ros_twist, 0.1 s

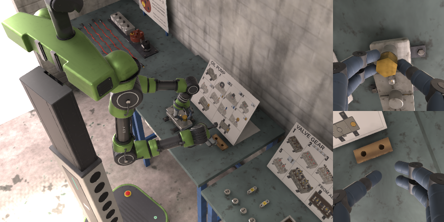R 447 -353 987, 44 -16 -88, -48 -87 -8, 18, tips 0 -18 145, 12 17 147, -12 17 146. L 498 -120 944, 7 -6 -100, -87 49 -9, 23, tips 0 19 146, 12 -20 147, -12 -23 147. Base. Camera -474 -1051 2517, 45 49 -75, 68 -73 -8

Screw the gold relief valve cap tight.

right_twist: {linear: {x: 0.000, y: 0.000, z: 0.000}, angular: {x: 0.00, y: 0.00, z: 0.00}}
right_gripper: {position: 0.018}
right_thumb: {thumb_x: 0.000, thumb_y: 0.000, thumb_z: 0.000}
right_index: {index_x: 0.000, index_y: 0.000, index_z: 0.000}
right_middle: {middle_x: 0.000, middle_y: 0.000, middle_z: 0.000}
left_twist: {linear: {x: -0.004, y: 0.000, z: 0.008}, angular: {x: 0.21, y: -0.05, z: -1.91}}
left_gripper: {position: 0.006}
left_thumb: {thumb_x: 0.000, thumb_y: -0.046, thumb_z: -0.018}
left_index: {index_x: 0.000, index_y: 0.041, index_z: -0.018}
left_middle: {middle_x: 0.000, middle_y: 0.041, middle_z: -0.010}
cmd_vel: {linear: {x: 0.000, y: 0.000}, angular: {z: 0.00}}
